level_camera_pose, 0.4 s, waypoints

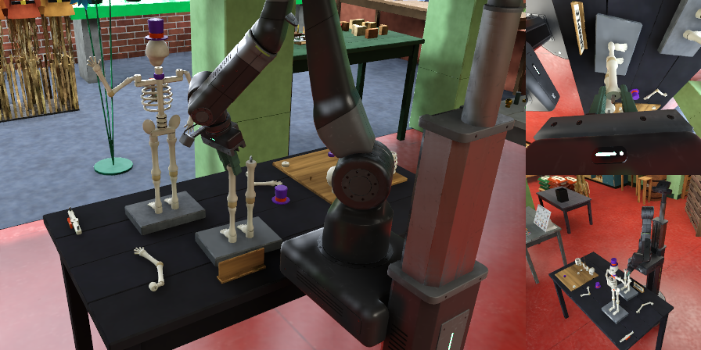R -61 566 1196, 25 94 23, -69 0 73, 25. Base. Camera 814, 1 44 90, 100 -3 0
R485642549525594523431500573025 B500500500

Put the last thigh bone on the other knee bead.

R485641549525594523431500573041
